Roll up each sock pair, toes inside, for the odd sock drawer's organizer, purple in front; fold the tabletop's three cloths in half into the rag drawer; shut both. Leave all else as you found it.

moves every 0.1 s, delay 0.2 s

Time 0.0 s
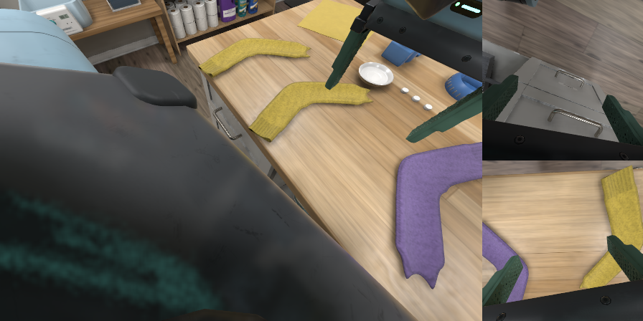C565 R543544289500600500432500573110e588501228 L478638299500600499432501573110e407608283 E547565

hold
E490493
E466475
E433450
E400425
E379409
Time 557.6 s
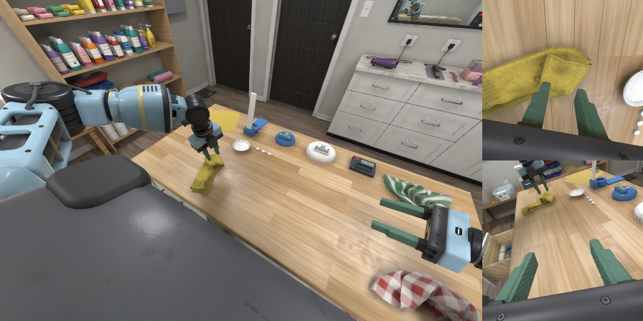C547 R581592296430534563567500574068e598612197 L473621368508599507573489568033e400546328 E532547

L503501502497500503500
hold
hold
hold
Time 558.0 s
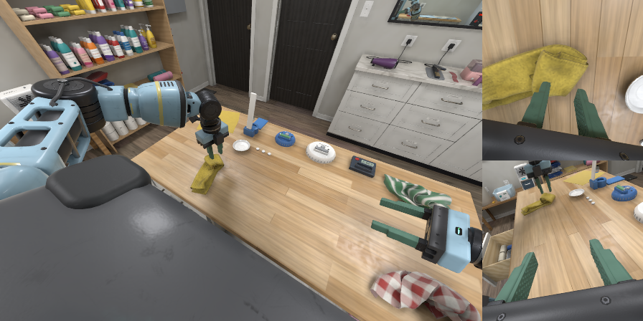C547 R581592296430534563567500574068e598612197 L475622370500600500573500568033e410546333 E532547

L500501501501502500500
L500503501500505500500
L501506502500509500500
L502509503500512500503
L502510504500513500500
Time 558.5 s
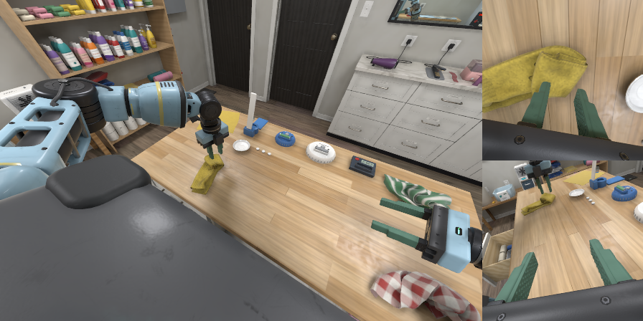C547 R581592296430534563567500574068e598612197 L475623370500600500577500564033e410547333 E532547

L502510504500513500500
L502510503501511500500e505501502
L501511501500507500500e505500502
L501510501500504500500
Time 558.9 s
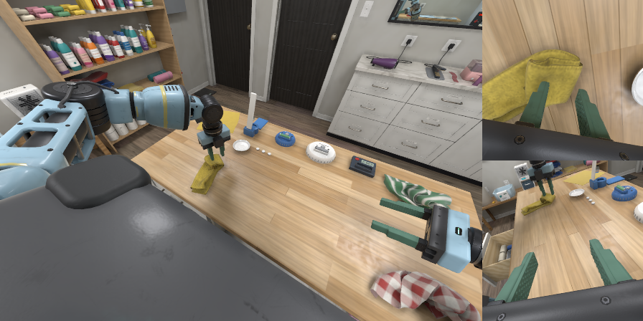C547 R581592296430534563567500574068e598612197 L476627372500600500588500548036e413549334 E532547

L500510500
L500510500
L500509500
L500506500
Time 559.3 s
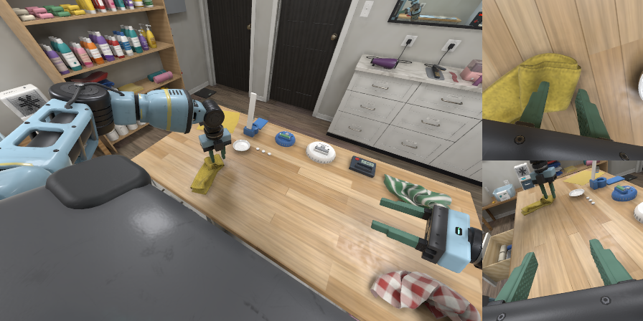C547 R581592296430534563567500574068e598612197 L476631372500600500590500543036e414549334 E532547

L500505500
hold
L499504500500500500491
L499504501
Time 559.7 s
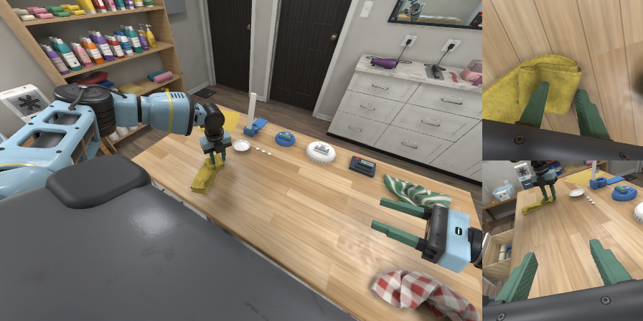C547 R581592296430534563567500574068e598612197 L476634372500600500590500544036e415550335 E532547

L499504501500500500483
L500504502
L500504502500500499491
L499504502
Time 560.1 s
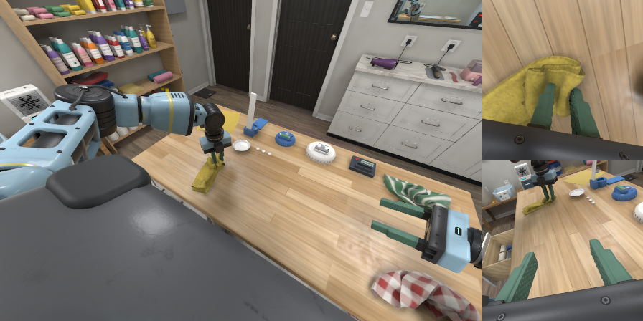C547 R581592296430534563567500574068e599612197 L476634372499600500590501544018e415550335 E532547

L499504502500500500495
L499504502500500500495
hold
hold
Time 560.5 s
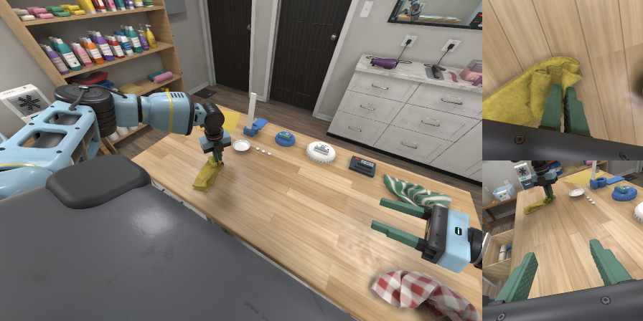C547 R581592296430534563567500574068e598612197 L476634373500600500590500543006e415550335 E532547

L499504501
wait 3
L498501500501499499500
L498498500502498498500
L498493499502498497500
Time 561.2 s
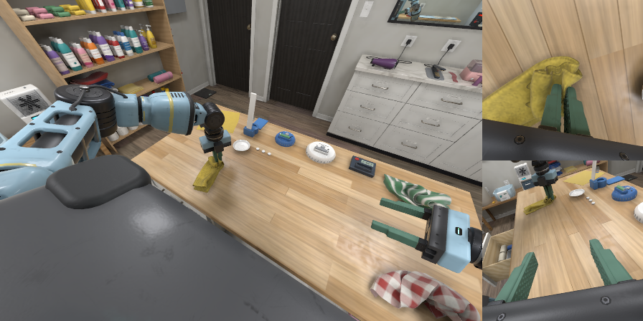C547 R581592296430534563567500574068e598612197 L476633373500600500590500543006e415550335 E532547

L499489497502498497500
L499487496502497496500
L499487496503496494500
L497488495504494493500
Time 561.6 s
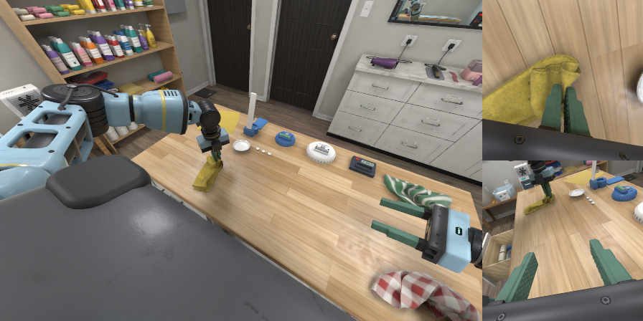C547 R581592296430534563567500574068e599612197 L475630372504600503589495546006e411549333 E532547

L496489494504493493500
L495490493504492493500
L495491493505491492500
L495493492506490492500
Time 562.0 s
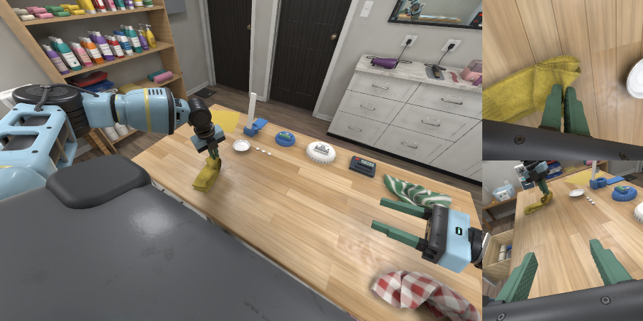C547 R581592296430534563567500574068e599612197 L474624369515598511582482555006e400548328 E532547

L494495491506488493500
L494496491506488493500
L493497491506488493500
L493498491507488493500
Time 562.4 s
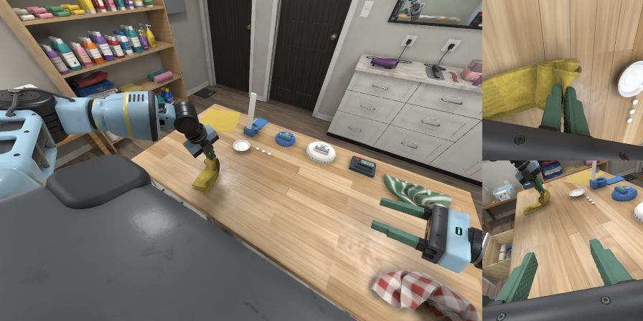C547 R581592296430534563567500574068e599612197 L471621366523595523569468565006e391548322 E532547

L494500491508488493500
L494502491508488493500
L494504491508488494500
L494505491509489494500
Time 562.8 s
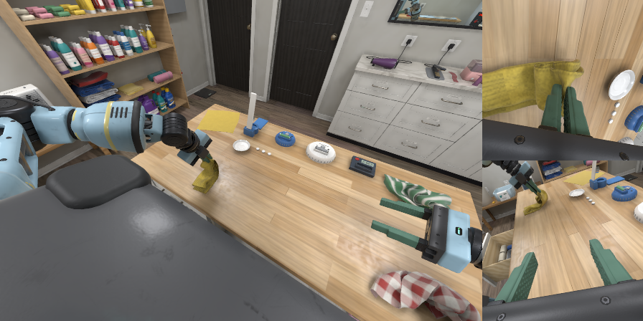C547 R581592296430534563567500574068e599612197 L469621362527590536555456571006e386548317 E532547

L494506492509490495500
L495507493508490495500
L495508493507490496500
L495509493506491497500
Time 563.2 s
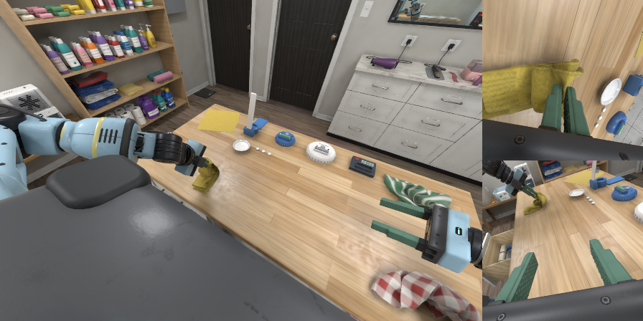C547 R581592296430534563567500574068e599612197 L466623358527582551539443572006e382549313 E532547

L495509493506491497500
L496508494504492498500
L497505496503494499500
L499502498
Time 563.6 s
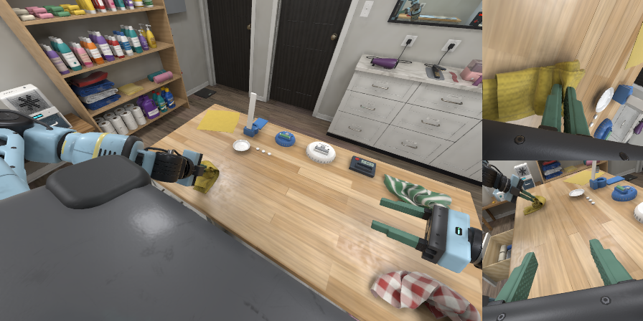C547 R581592296430534563567500574068e598612197 L464627355522575562525434571005e382552313 E532547

hold
L500501500
hold
L500500500500500500507
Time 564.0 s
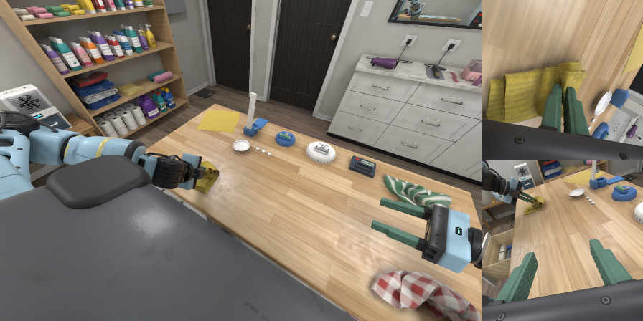C547 R581592296430534563567500574068e598612197 L463628354521574564523433571005e383553314 E532547

hold
L500499500500500500510
L500499500500500500506
L500499500500500500503
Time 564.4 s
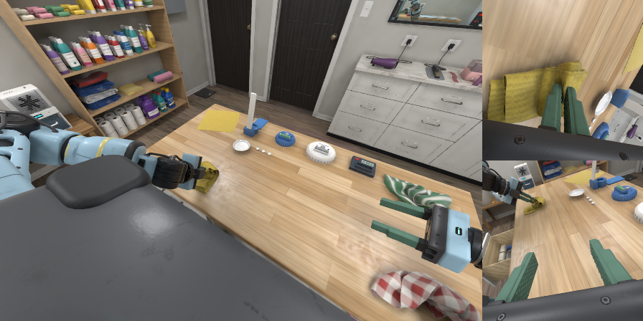C547 R581592296430534563567500574068e598612197 L464628354521574564523433571016e383553314 E532547

L499498499499500500500
L499497498498500501500
L499495496496500501500
L498494495494500502506
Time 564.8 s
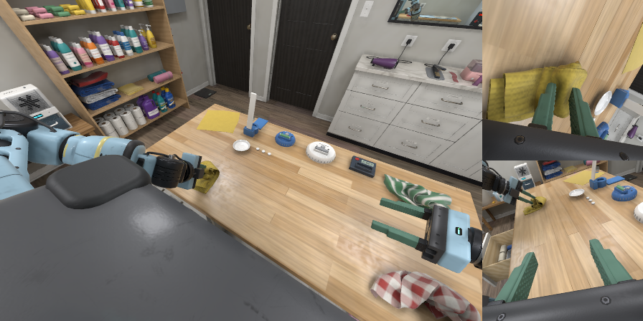C547 R581592296430534563567500574068e598612197 L463627354520575563524434571019e382552313 E532547

L498492496493500503500
L499490497491500503506
L500488499488500503500
L500487500486500504507
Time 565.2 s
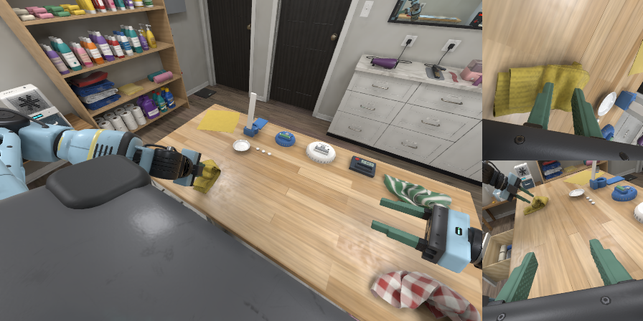C547 R581592296430534563567500574068e599612197 L463624352518581556526441577031e382551313 E532547

L500486501486500505500
L501487503485500505500
L502492505485500505500e513493513
L504496508485500505500
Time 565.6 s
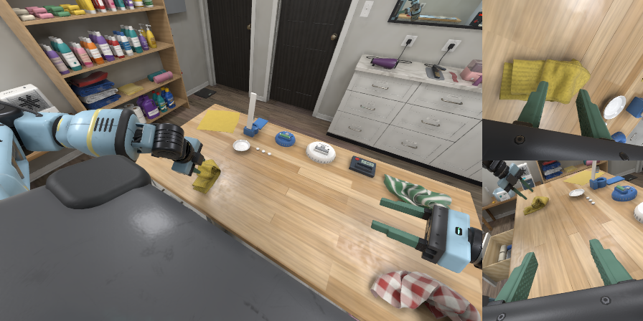C547 R581592296430534563567500574068e598612197 L463618353513591538529460587038e382548314 E532547

L504500511486500505500
L504504512486500504503
L504504512487500504500
L504503511488500504500
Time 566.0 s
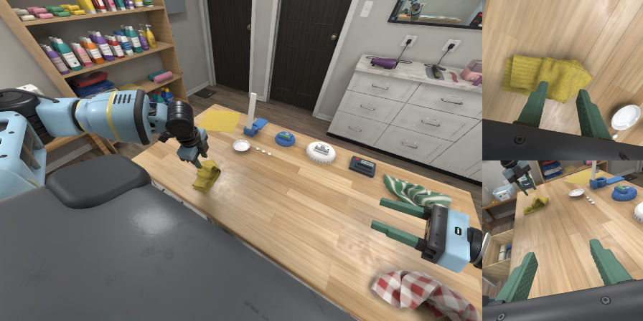C547 R581593296430534563567500574068e598612197 L464617357505599515531484594041e391547322 E532547

L503502508491500503500
L502502505494500502500
L501501503
hold
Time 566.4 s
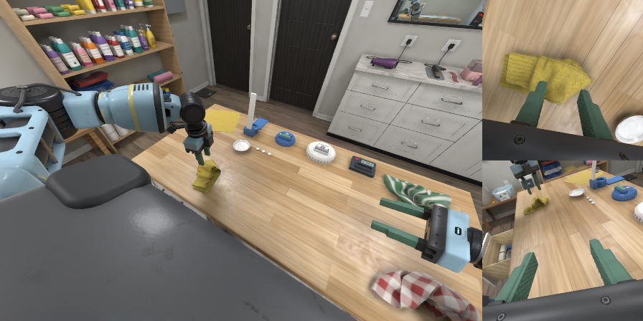C547 R581593296430534563567500574068e598612197 L465618361501600501531499595041e397547326 E532547

hold
hold
L500501500500502500500
L501502501500506500500
L503504501500511500500
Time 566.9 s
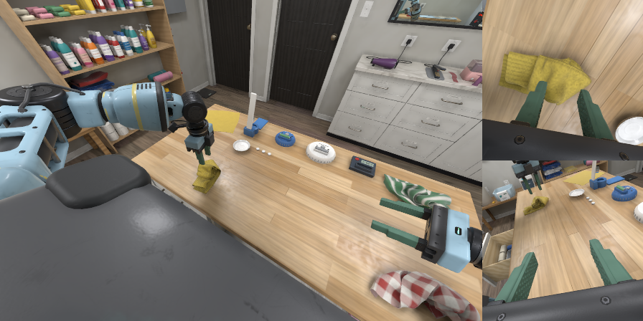C547 R581592296430534563567500574068e598612197 L466619361500600500532500595041e398547327 E532547

L504505502500514500500
L505506502500516500500
L505506502500518500500
L505506501500519500500
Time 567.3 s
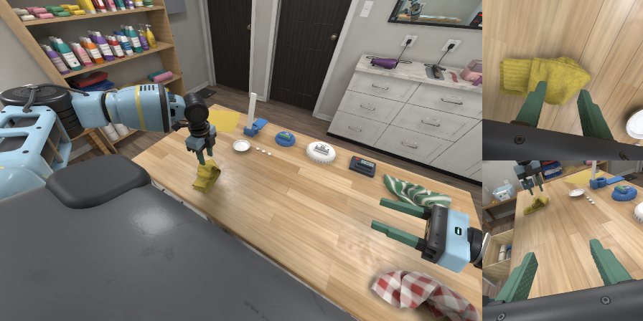C547 R581592296430534563567500574068e598612197 L467620362500600500548500588041e399548328 E532547

L505506501500518500500
L505506502501517500500
L504507502501517500500e505499503
L503508501500514500500
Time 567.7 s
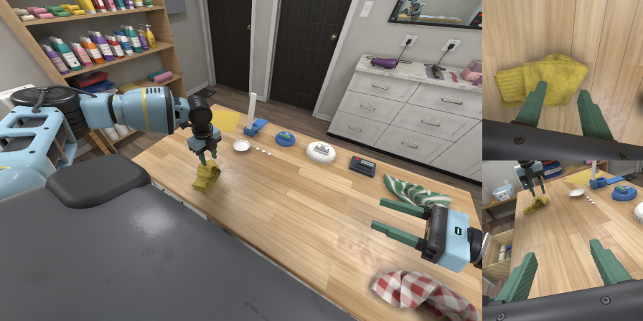C547 R581592296430534563567500574068e598612197 L470623363500600500572500569041e402549329 E532547

L503508501500509500500
L501509500500505500500
L500511500
L500512500
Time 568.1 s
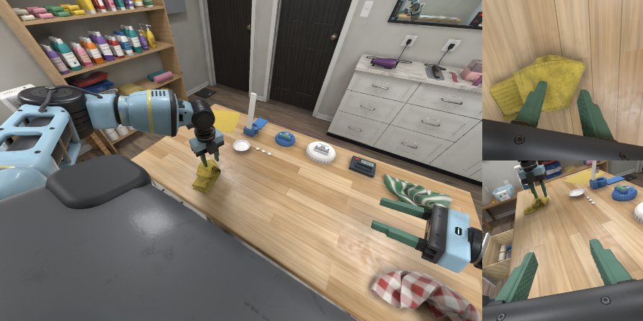C547 R581592296430534563567500574068e598612197 L471626363500600500582500558041e404549330 E532547

L500511500
L500510501
L500510500
L500508500500500500497
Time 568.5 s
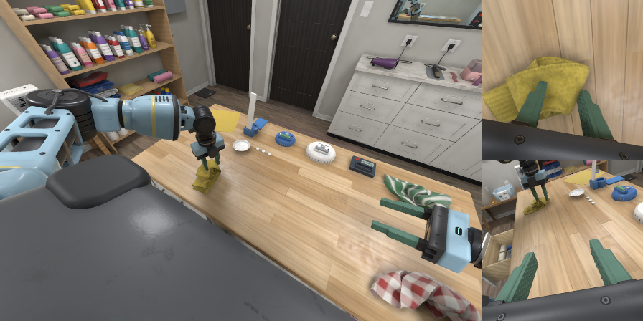C547 R581592296430534563567500574068e598612197 L471632363500600500582500557041e405551330 E532547

L500506500
hold
L499505500500500500490
L499505501500500500490
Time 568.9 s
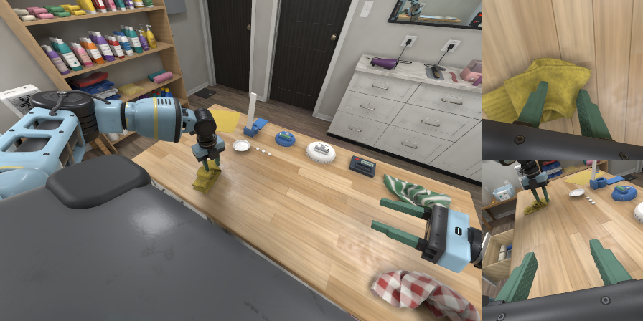C547 R581592296430534563567500574068e598612197 L471633363500600500582500557038e405552331 E532547

L500504502500500500490
L500504502
L499504502501500499490
hold
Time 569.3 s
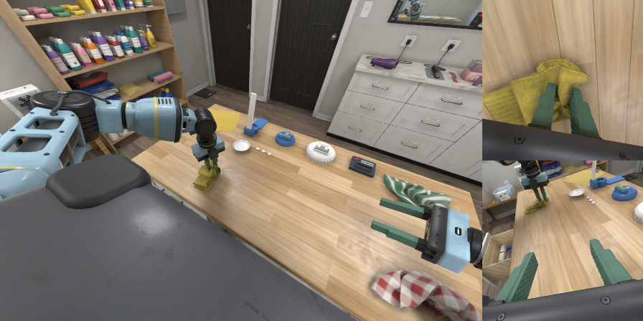C547 R581592296430534563567500574068e598612197 L470633363500600499582501557020e406552331 E532547

L499504502500500500495
L499504502500500500495
hold
L498504501
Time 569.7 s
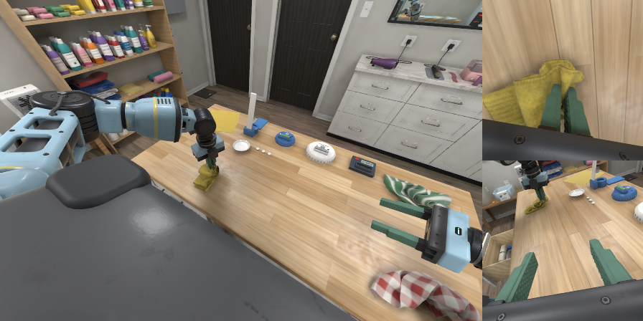C547 R581592296430534563567500574068e598612197 L470633364500600500582500557006e405552331 E532547

hold
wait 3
L499501500501499500500
L498498499502499499500
L498493498502499497500
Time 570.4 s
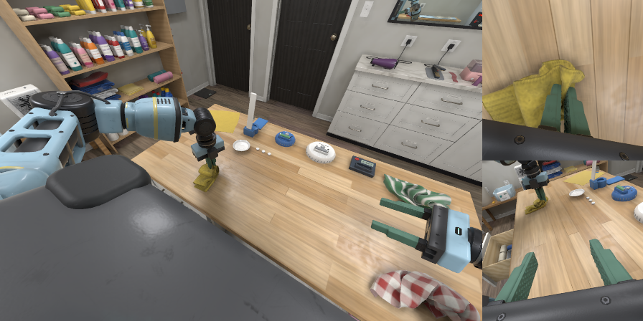C547 R581592296430534563567500574068e598612197 L470633364500600500582500557006e405552331 E532547

L499488497503498496500
L500486496504498495500
L499487495504497495500
L497488494505496494500
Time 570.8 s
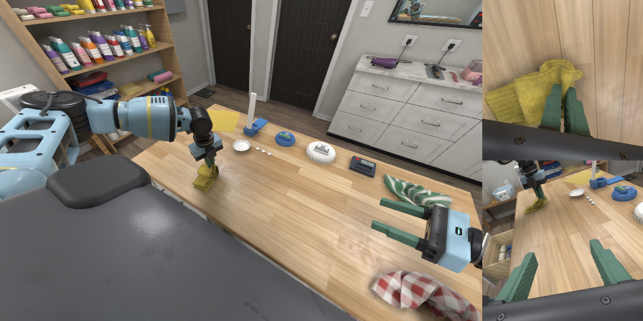C547 R581592296430534563567500574068e599612197 L470629363505600504581494559006e400550328 E532547

L497489493505495493500
L497490492505495492500
L497491491506495492500
L495493490507494493500
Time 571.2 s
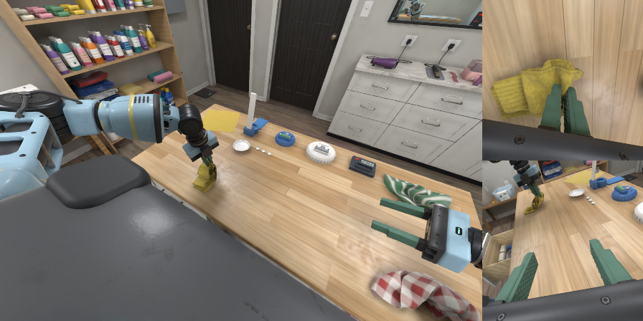C547 R581592296430534563567500574068e599612197 L469624360514598512576482563006e392549322 E532547

L495495489507493493500
L495496489507492493490
L495497489507492493500
L495499489507493493500
